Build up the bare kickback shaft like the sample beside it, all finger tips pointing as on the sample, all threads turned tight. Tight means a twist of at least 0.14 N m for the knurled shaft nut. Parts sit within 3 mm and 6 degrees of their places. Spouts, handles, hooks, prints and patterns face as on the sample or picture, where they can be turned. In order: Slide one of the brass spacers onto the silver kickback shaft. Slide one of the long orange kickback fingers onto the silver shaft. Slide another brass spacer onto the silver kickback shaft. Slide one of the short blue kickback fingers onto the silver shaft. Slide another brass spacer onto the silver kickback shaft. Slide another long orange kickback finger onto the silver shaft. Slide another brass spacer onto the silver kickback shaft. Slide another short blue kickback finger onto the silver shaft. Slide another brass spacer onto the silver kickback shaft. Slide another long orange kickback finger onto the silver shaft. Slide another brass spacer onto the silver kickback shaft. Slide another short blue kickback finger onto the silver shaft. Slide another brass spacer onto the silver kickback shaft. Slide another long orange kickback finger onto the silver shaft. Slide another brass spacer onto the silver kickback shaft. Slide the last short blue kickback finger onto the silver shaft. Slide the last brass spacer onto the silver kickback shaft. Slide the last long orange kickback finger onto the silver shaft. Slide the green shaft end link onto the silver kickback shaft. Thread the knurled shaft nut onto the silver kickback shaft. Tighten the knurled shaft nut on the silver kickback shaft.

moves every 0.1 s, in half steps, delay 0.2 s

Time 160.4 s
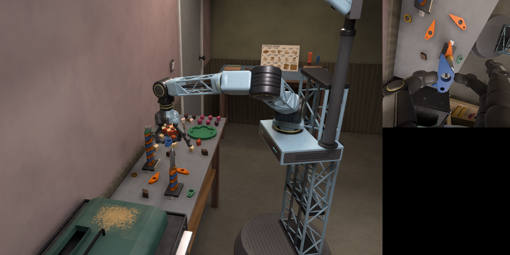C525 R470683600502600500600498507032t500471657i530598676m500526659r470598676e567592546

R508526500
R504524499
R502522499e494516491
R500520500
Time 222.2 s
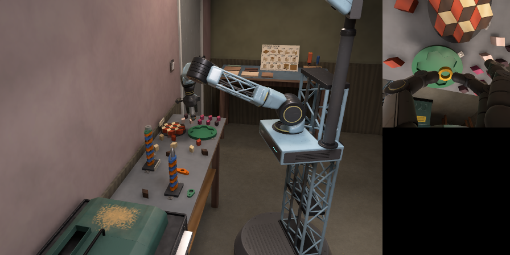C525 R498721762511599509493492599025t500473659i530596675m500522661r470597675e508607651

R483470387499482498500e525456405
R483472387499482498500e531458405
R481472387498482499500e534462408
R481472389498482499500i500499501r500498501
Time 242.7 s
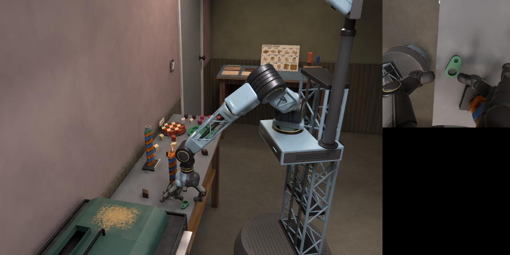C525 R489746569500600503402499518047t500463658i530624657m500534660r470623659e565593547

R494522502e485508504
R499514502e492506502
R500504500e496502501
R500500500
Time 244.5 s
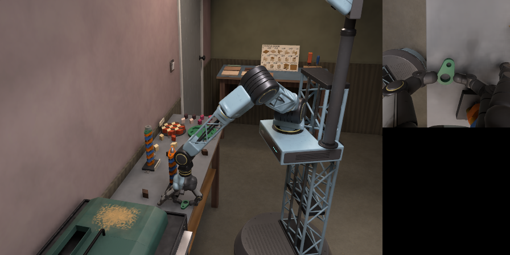C525 R487751569497600501402497519031t500470657i530618663m500525659r470615665e562595548

R500488500i500492505r500496503
R500472500i500492505r500496503
R494444502499496498500i500492505e522472507
R488422503501492498500i500492505e531464506
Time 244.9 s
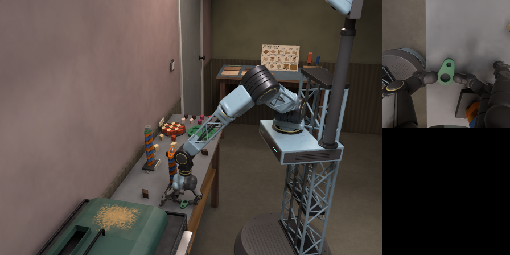C525 R487749569497600502402497518031t500470657i530608669m500524659r470609670e563593548

R485402504504490499500i500492505e536458509
R481394507504490499500i500492504e537452515
R480390511503492497500e534454520
R481392515503492497500e531454523
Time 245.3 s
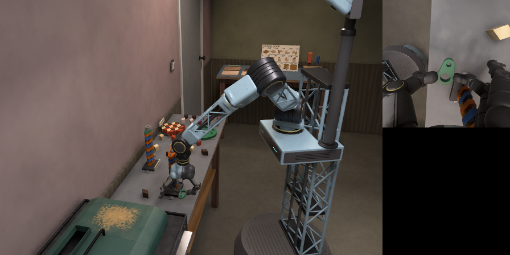C525 R484733570497600503401497513031t500470657i530600674m500524659r470608670e568587549

R483392521502492499500i500498501e528452528
R486392524502494499500e527452530
R488394532499496498500e522454536
R487398538e519454541
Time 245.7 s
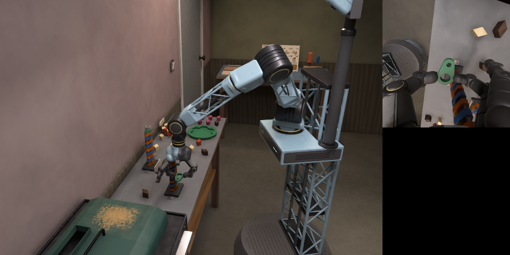C525 R480708574498600504400498507031t500470657i530595676m500524659r470608670e576574556

R486408549498498499500e509458543
R483422554
R483448552498500499500
R485470545
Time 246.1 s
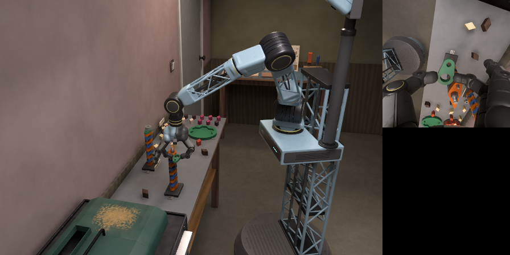C525 R478690582498600503400498505031t500470657i530595676m500524659r470608670e579567563

R491486527
hold
hold
hold
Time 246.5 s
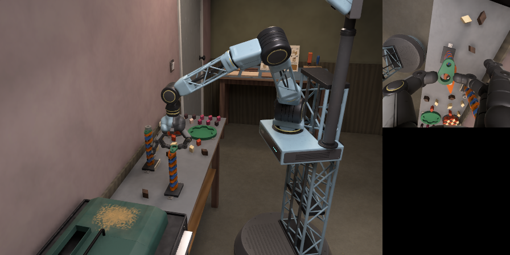C525 R475685590499600502400499506031t500470657i530595676m500524659r470608670e577563569

R495492514498502499500
R489486530496502499500
R484490541494502500500
R484502543494500500500e473500522
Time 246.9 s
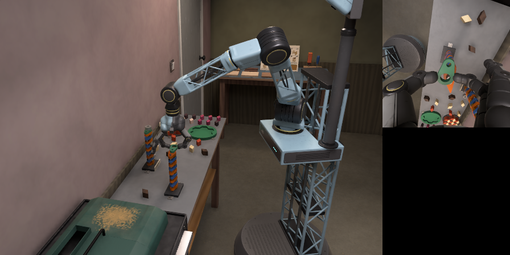C525 R474683592499600501400499506031t500470657i530595676m500524659r470608670e576562571

R491514529496500499500
R495522512
R501524502
R500524500
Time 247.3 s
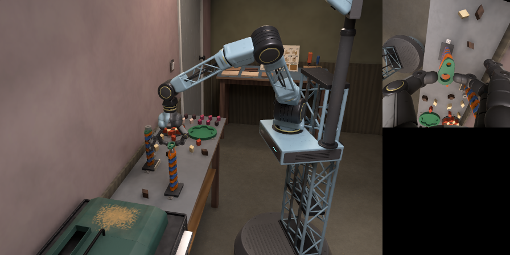C525 R472685598500600497400500507031t500470657i530595676m500524659r470608670e572562573

R500522500
R500522500
R500522500
R501520502
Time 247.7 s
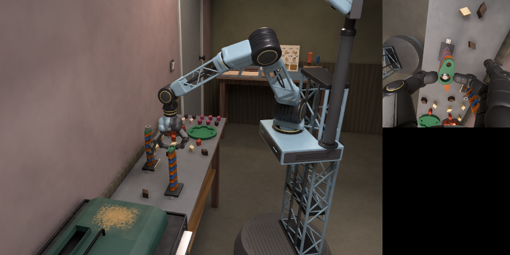C525 R472690598500600498400500507031t500470657i530595676m500524659r470608670e569564573

R501512502
hold
hold
hold
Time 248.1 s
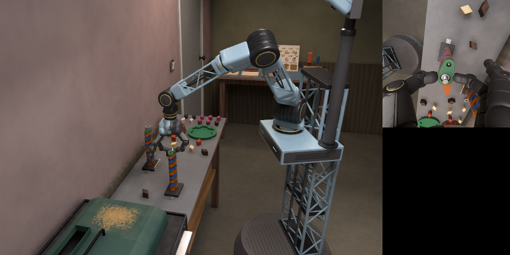C525 R472694598500600498400500507031t500470657i530595676m500525659r470608670e568565572

R500500500t500509496m500486494
Rt500500499m500499500
Rt500499500m500499500
Rm500500499
Rt500499500m500500499
